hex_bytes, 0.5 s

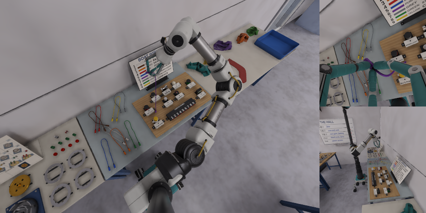R -55 575 529, -47 87 16, 82 50 -29, 7, tips 0 -12 199, 8 4 199, -7 4 199. Base. Camera 1102, 0 89 46, 100 0 0

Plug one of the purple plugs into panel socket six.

800800800800800800FFF800800800800800800800800800800800800
